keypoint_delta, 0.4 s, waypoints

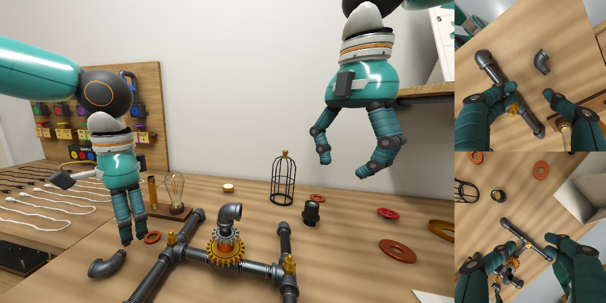R 194 87 269, 0 100 0, 48 0 -88, 45, tips 0 -32 145, 12 31 147, -12 31 147. L -185 217 277, 1 100 0, -65 0 76, 42, tips 0 30 146, 12 -29 147, -12 -29 147. Base. Head 14 15. Camera 313, 0 25 97, 100 0 0

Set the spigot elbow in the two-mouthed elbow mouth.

R500500500498500504502500496t500499500i500500500m500500500 L462531503485500491515500510t500500500i500500500m500500500 B500500500
